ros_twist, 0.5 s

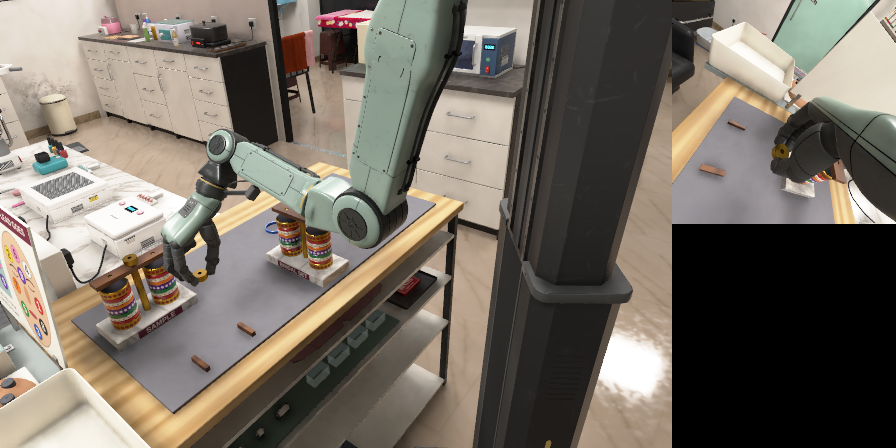R 524 -134 149, 2 0 -100, 71 70 1, 21, tips 20 34 149, 31 74 150, 8 75 150, -13 51 68. Base. Camera 120 630 723, 12 -85 -51, -99 -10 -7

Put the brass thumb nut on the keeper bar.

twist: {linear: {x: -0.159, y: -0.166, z: 0.070}, angular: {x: 0.01, y: 0.01, z: -0.22}}
gripper: {position: 0.006}
thumb: {thumb_x: 0.000, thumb_y: 0.000, thumb_z: 0.000}
index: {index_x: 0.000, index_y: 0.000, index_z: 0.000}
middle: {middle_x: 0.000, middle_y: 0.000, middle_z: 0.000}
ring: {ring_x: 0.000, ring_y: 0.000, ring_z: 0.000}
cmd_vel: {linear: {x: 0.000, y: 0.000}, angular: {z: 0.000}}
